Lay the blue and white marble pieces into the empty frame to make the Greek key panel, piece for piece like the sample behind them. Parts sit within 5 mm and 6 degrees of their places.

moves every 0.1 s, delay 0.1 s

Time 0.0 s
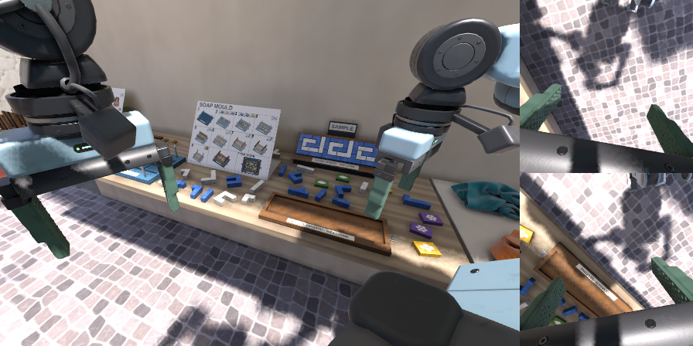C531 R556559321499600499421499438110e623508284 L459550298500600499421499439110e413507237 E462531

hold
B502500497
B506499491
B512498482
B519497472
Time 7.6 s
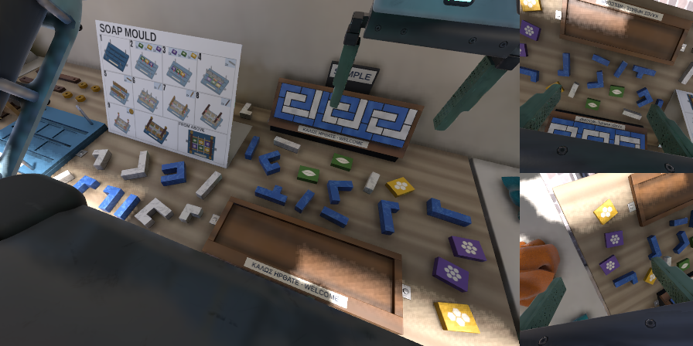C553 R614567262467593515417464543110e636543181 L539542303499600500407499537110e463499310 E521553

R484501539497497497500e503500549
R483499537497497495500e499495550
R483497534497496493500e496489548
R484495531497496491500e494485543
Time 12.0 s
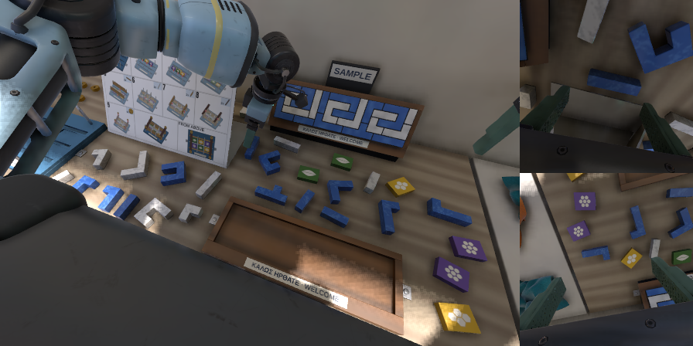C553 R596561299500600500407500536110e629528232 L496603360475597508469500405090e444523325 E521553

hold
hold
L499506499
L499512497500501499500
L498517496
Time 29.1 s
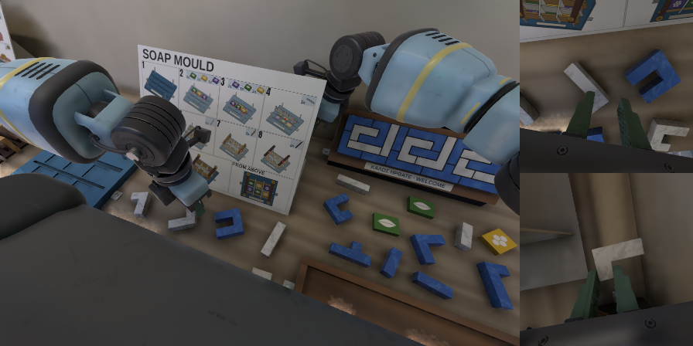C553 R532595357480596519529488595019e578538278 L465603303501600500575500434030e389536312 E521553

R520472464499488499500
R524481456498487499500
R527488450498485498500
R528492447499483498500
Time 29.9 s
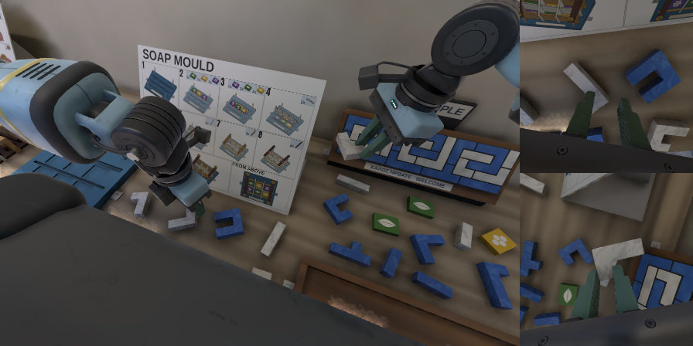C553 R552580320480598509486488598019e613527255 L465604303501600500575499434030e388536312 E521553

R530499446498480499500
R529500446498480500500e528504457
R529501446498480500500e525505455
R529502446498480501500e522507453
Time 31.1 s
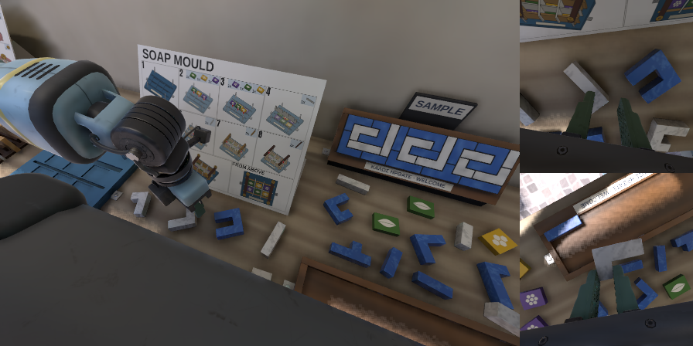C553 R590583250479597487417490556019e637538189 L465603303501600500575499434030e388536311 E521553

R521529461498489502500
R515536473499491502500
R509538483499492501500
R505531492499495500500
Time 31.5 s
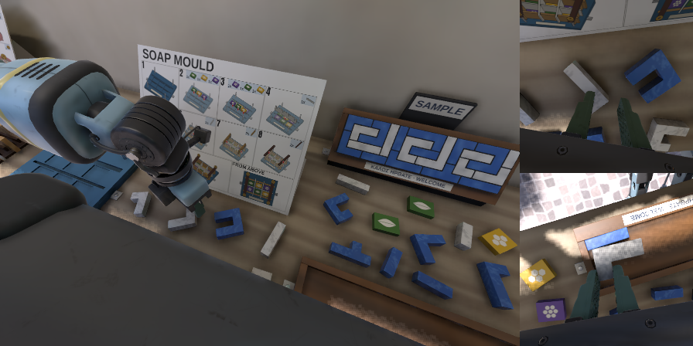C553 R599594234479596482410488541019e633543170 L465603303501600500575500434030e388536312 E521553

R502519498500498500500
R500508500
R500502500
R500500500
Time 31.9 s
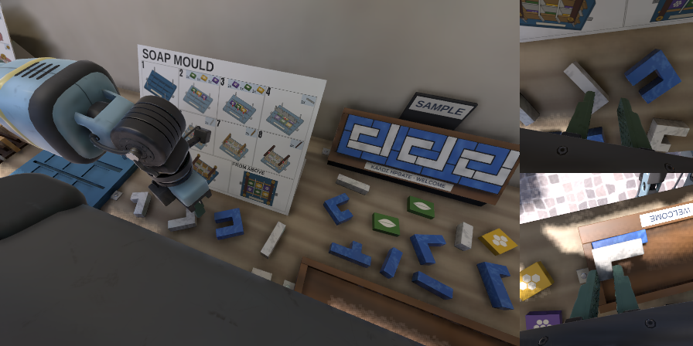C553 R600604231479596481408487536019e632543168 L465603303501600500575500434030e388536311 E521553

hold
hold
R501501502
R501502504500499500500
R501503505
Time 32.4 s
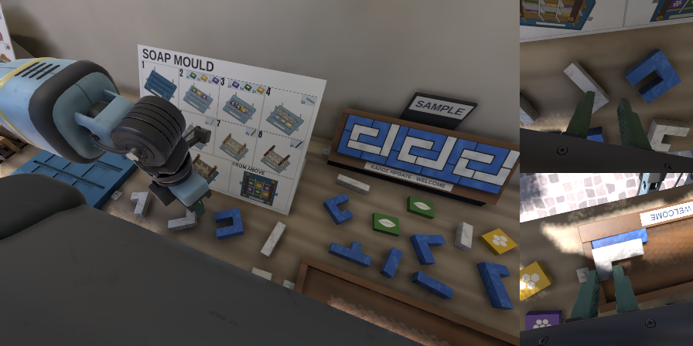C553 R600604232479596481408487536019e632543168 L465603303501600500575500434030e389536312 E521553

R502503505
R502502505
R501503503
R500505501
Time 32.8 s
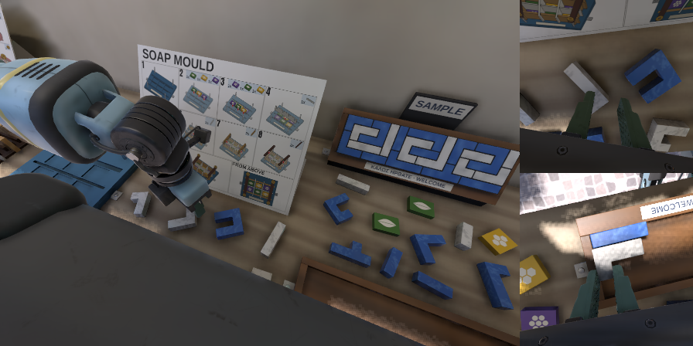C553 R601606234480596481407487536019e633543171 L465603303501600500575500434030e388536312 E521553

R500506500
R500505500
R500505500
R500505499
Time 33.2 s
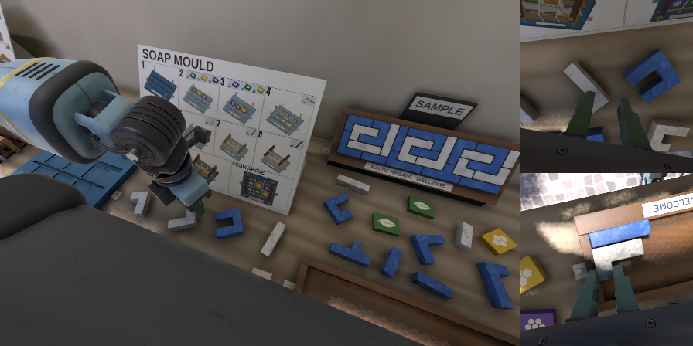C553 R601608234480596481407487536019e633544171 L465603303501600500575500434030e388536311 E521553

R500505499
R500505500
R500506500
R500506500
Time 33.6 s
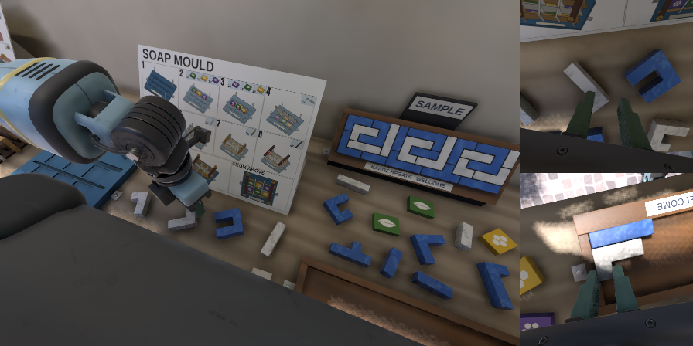C553 R601610234479596481407487536019e633544171 L465603303501600500575500434030e388536312 E521553

R500504500
R500502500
hold
hold
R500500500
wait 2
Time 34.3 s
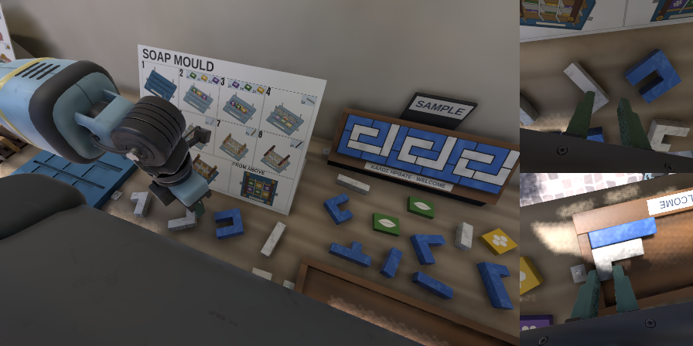C553 R601612234479596480407487536019e634544172 L465603303501600500575500434030e388536311 E521553

hold
R500500500500500500510
R500500500500500500507
hold
hold
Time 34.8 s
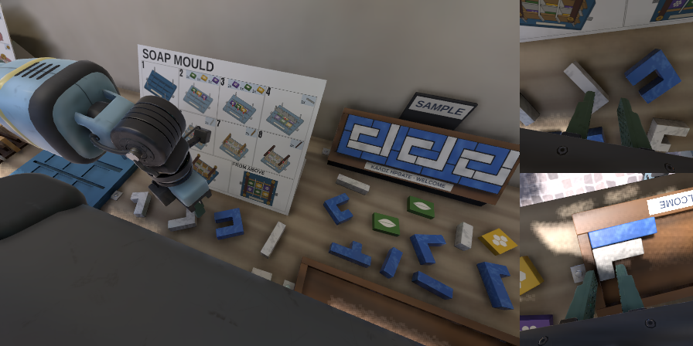C553 R601612234479596480407487536026e634544172 L465603303501600500575500434030e388536311 E521553

R500499500
R500492500
R497486501
R487484507501499499500
R476484515501499499525
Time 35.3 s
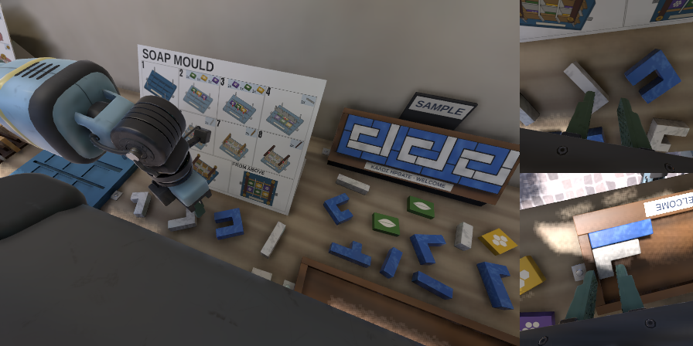C553 R600609234479596481407487536026e633544171 L465603303501600500575500434030e388536311 E521553

R463489523502499498500
R454494528502500498500
R449497530503500498500
R448499530504499497500e501501571
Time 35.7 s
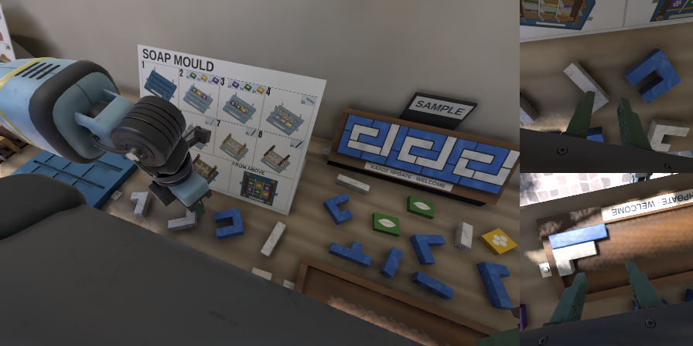C553 R585604243482597483407489534051e637544188 L465603303501600500575500434030e389536312 E521553

R447500528504499497500e493499576
R447500526504500497500e485501576
R445501522504500497500e477502576
R444500519504499497500e469502574
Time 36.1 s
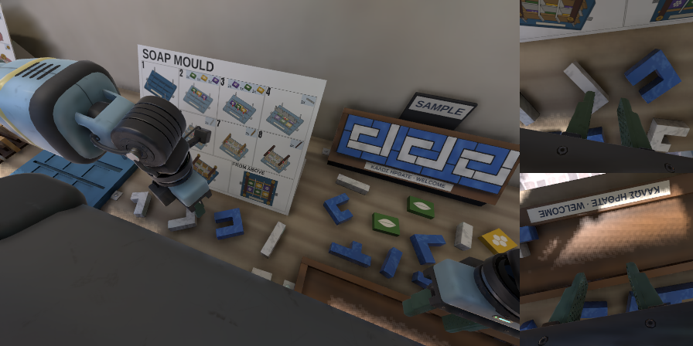C553 R563603255488598488406492533051e635545220 L465603303501600500575500434030e389536312 E521553

R443500516504499497500e460500572
R442500513504499497500
R442500510504499497500
R441500509504499497500
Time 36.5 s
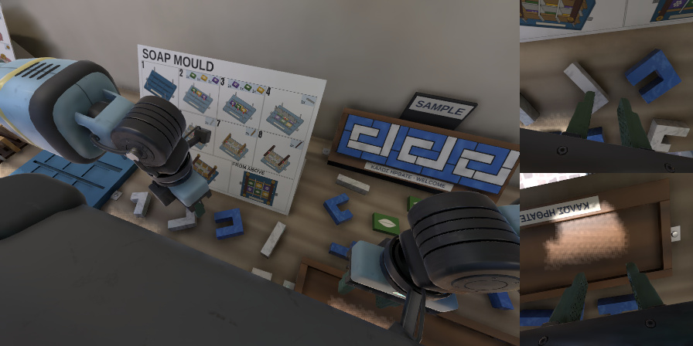C553 R538603262493600493405496531051e618545251 L465603303501600500575500434030e389536311 E521553

R442501509504500497500
R442502509503500497500
R449503510503499498500e444499527
R458504510e454499518
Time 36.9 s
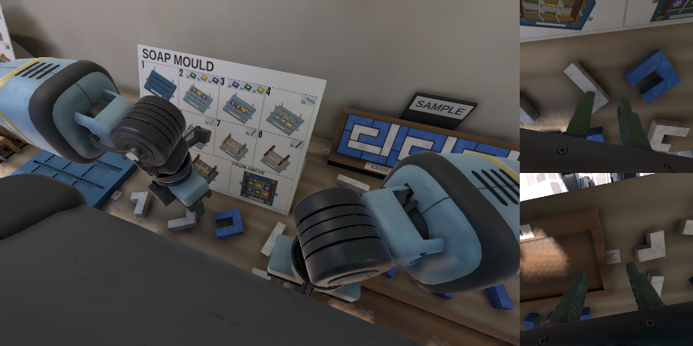C553 R513604266499600498405499531051e591546273 L465603303501600500575500434030e389536312 E521553

R471504508
R483504505501500500500
R493501503
R498500501
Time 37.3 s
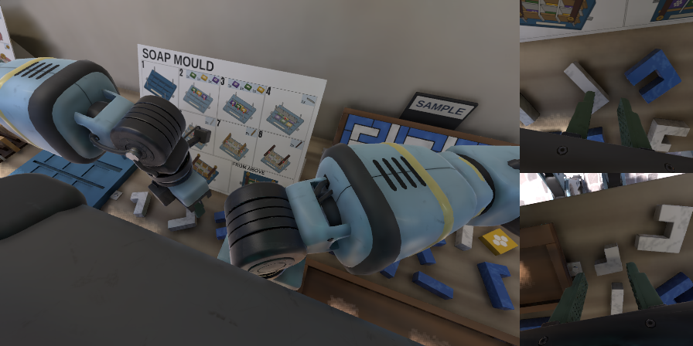C553 R500605269500600500405500530051e577546278 L465603303501600500575500434030e389536311 E521553

hold
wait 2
R500501500
R502505502
R503509504
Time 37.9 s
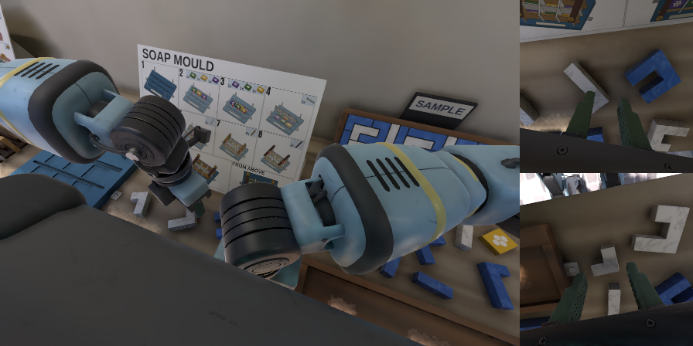C553 R499606269500600500405500530051e576546278 L465603303501600500575500434030e388536311 E521553

R503513504
R502515503499500500500
R501514502
R501511500500500500478
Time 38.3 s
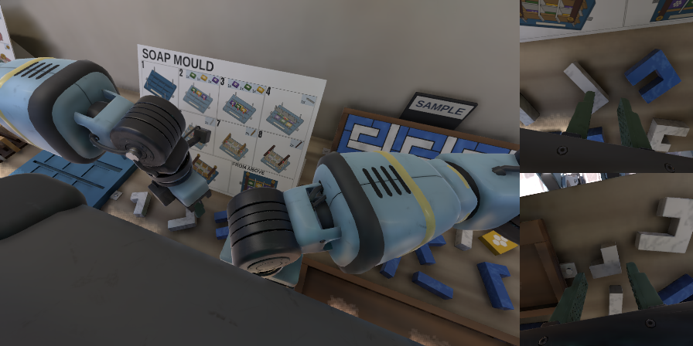C553 R500611271500600500405500530051e577549278 L465603303501600500575500434030e388536311 E521553

R500506500
R500502500
hold
R500500500
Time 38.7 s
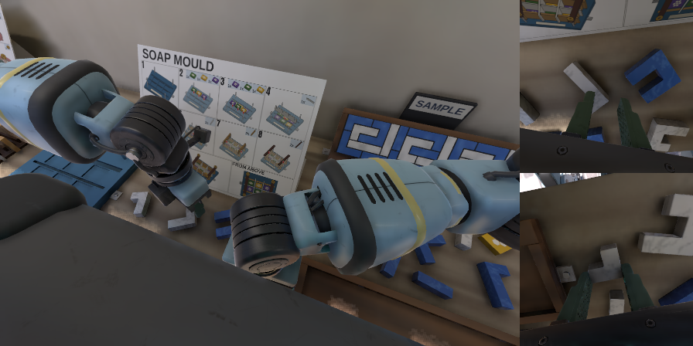C553 R500613271500600500405500530038e577550278 L465603303501600500575500434030e388536312 E521553

R500494500
R500485500500499500500
R503475503500493500500
R507470508500485500500
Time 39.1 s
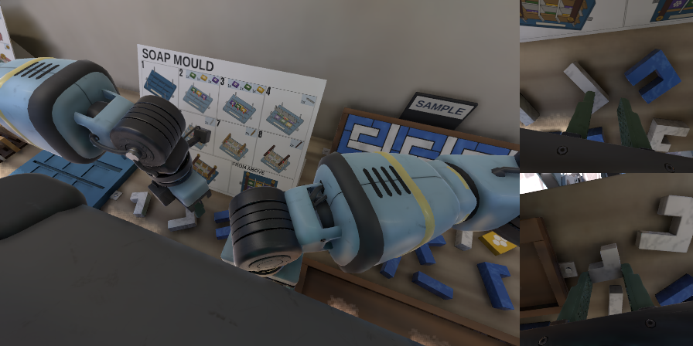C553 R500609271500600500404500528038e577549278 L465603303501600500575500434030e388536311 E521553

R515475516500476500500
R523485523500468499500
R526493527499463500500e523492491
R526497528499460500500
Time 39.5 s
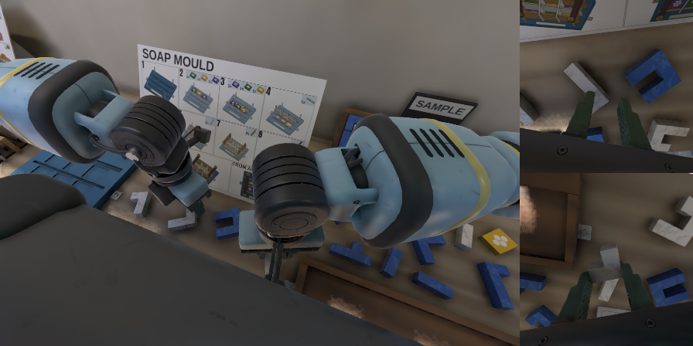C553 R508600279500600500401500489038e584543276 L465603303501600500575500434030e388536311 E521553

R525500527500459500500
R525501526500459499500
R526502527500459499500
R526503527500461500500e514499492
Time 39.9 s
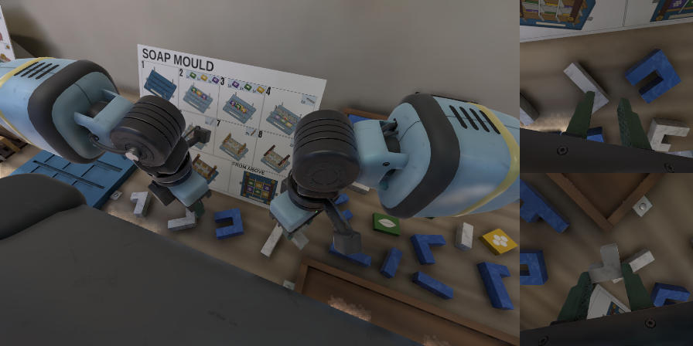C553 R519600291500600499425500434038e593542272 L465603303501600500575500434030e388536311 E521553

R524504525500468500500
R521503521501476500500
R514503515500484500500
R509502510500491500500
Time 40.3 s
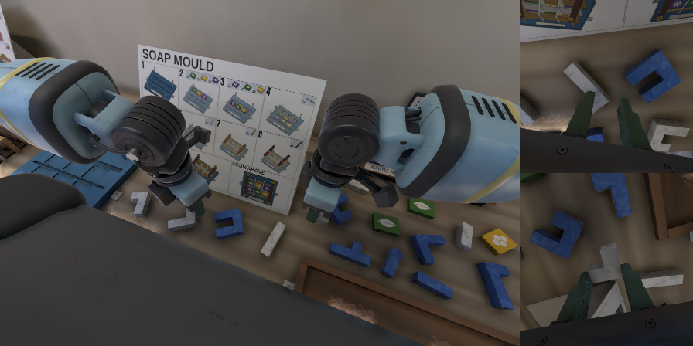C553 R529602301500600500459500409038e599542269 L465603303501600500575500434030e388536311 E521553

R504501505
hold
R500500500
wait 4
R499500500
hold
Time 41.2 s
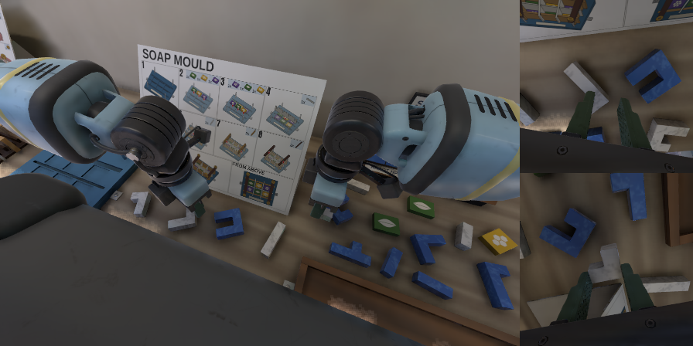C553 R530603303500600500464500407038e599543268 L465603303501600500575500434030e388536311 E521553

hold
hold
B499499500
B498496500
R500499500 B495492500
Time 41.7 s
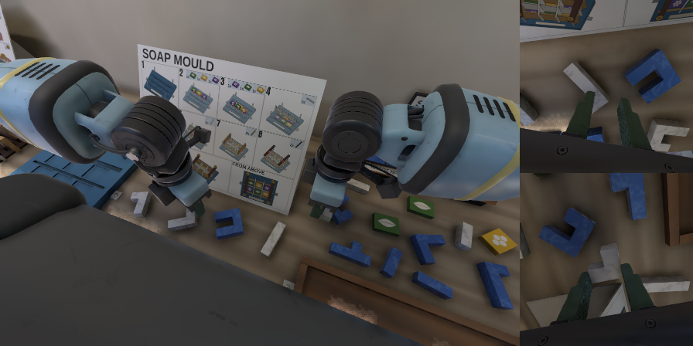C553 R530603303500600500464500407038e599543268 L465603303501600500575499434030e389536311 E521553

B492487500
B490483500
B488479499
B485475499
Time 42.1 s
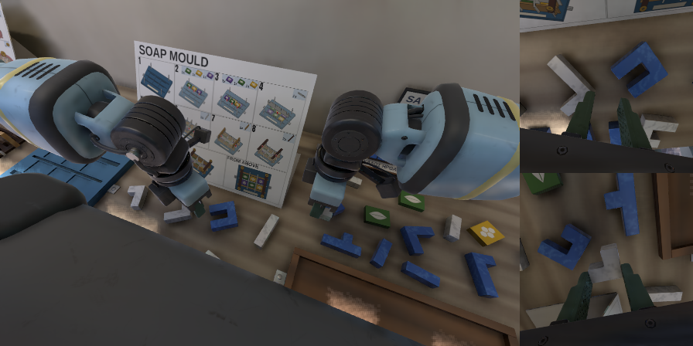C553 R530603303500600500464500407038e598543269 L465603303501600500575499434030e388536312 E521553

B483472500
B482469500
B480467499
B479465499
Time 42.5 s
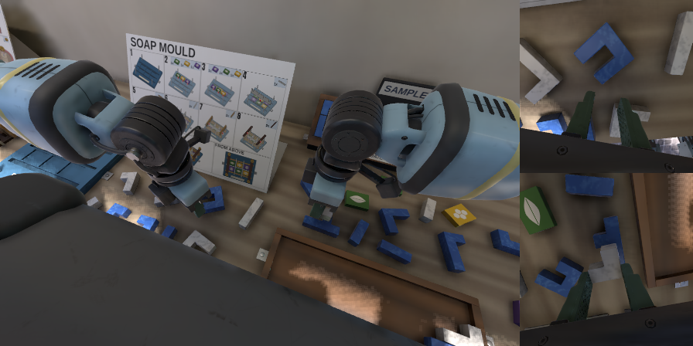C553 R530602303500600500464500407038e598543270 L465603303501600500575500434030e387536313 E521553

B478464500
B478463500
B478462499
B478463499
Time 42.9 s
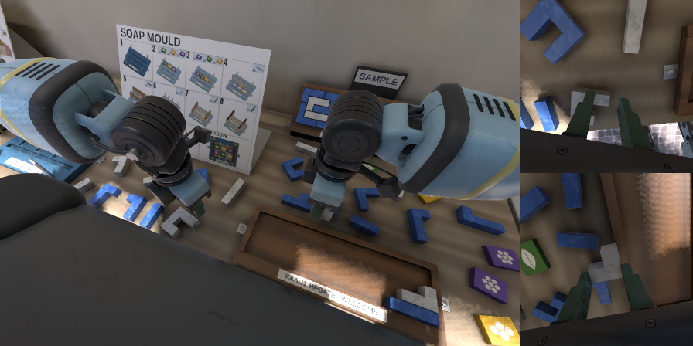C553 R530602303500600500464500407038e598543270 L465603303501600500575500434030e387536313 E521553

B477463499
B478464500
B480465500
B481468499
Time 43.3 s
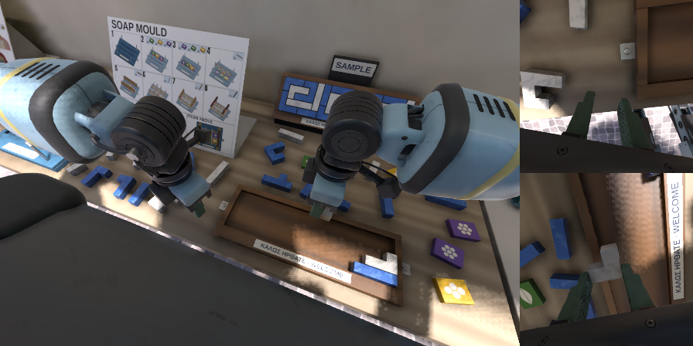C553 R530602303500600500464500407038e598543270 L465603303501600500575500434030e387536314 E521553

B482471499
B484474500
B486476500
B488480499
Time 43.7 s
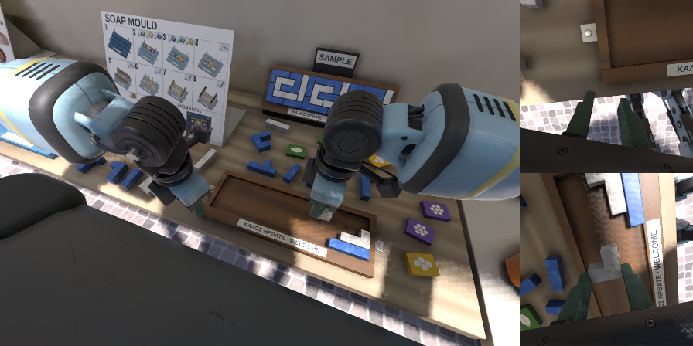C553 R530602303500600500464500407038e598543270 L465603303501600500575500434030e388536313 E521553

B491485499
B493489500
B496493500
hold
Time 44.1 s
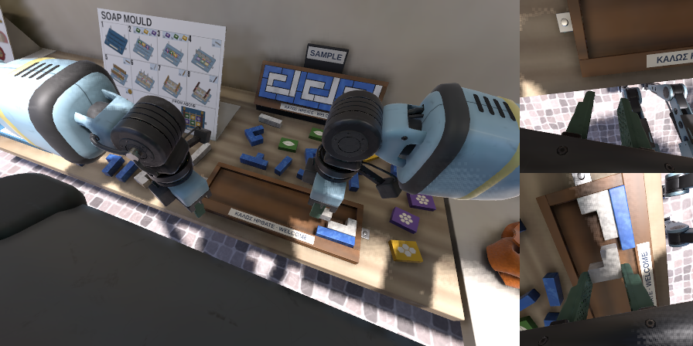C553 R530603303500600500464500407038e599543269 L465603303501600500575500434030e388536312 E521553

hold
hold
hold
hold
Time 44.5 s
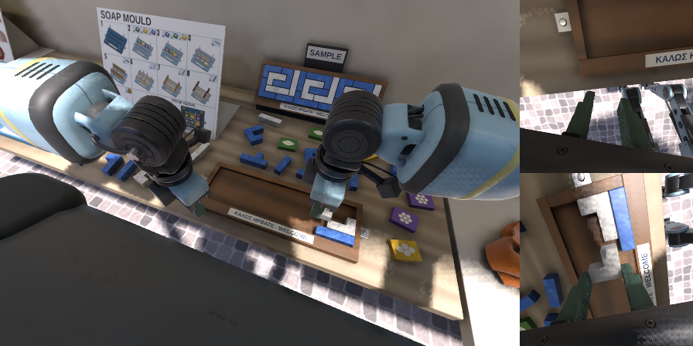C553 R530603303500600500464500407038e599543268 L465603303501600500575500434030e389536311 E521553

hold
hold
hold
R500501500
R499503499500499500500
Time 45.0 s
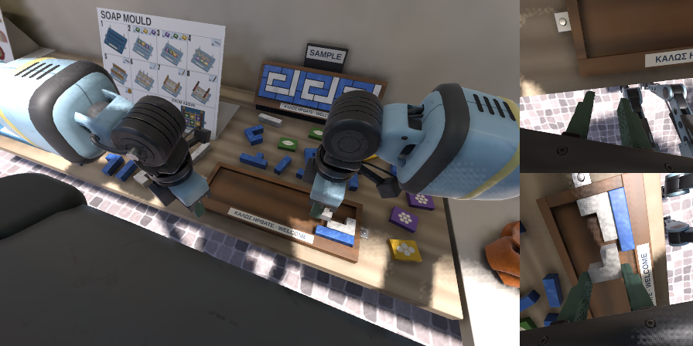C553 R530603303500600500464500407038e599543268 L465603303501600500575500434030e389536311 E521553

R498505498
R498505498500499500500
R498505499500499500500
R498506499500499500500
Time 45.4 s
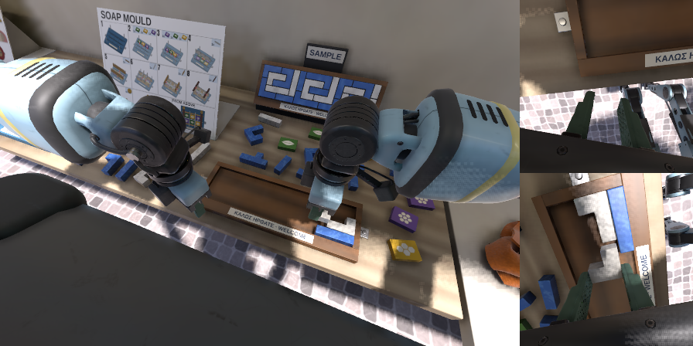C553 R529604303500600500465500406038e599544268 L465603303501600500575500434030e388536311 E521553

R499506499
R500506499
R500505500
R501505500
